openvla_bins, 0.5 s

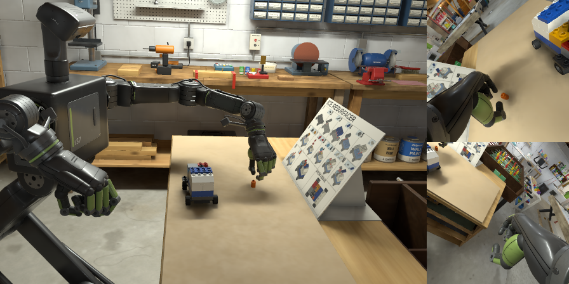R -228 140 710, -3 94 33, 100 2 4, 12, tips 18 28 106, 18 66 108, 6 44 74, -10 40 66, -21 39 60. L 139 117 1261, -4 94 34, -30 -33 89, 12, tips 17 -28 106, 17 -66 108, 6 -43 74, -10 -40 66, -21 -39 60. Base. Camera 563, 5 -94 -33

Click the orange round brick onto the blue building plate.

128 128 129 128 128 128 31 128 128 128 128 128 128 128 128 128 128 128 128 128 128 128 127 129 129 128 128 128 33 128 128 128 128 128 128 128 128 128 128 128 128 128 128 128 128 128 128
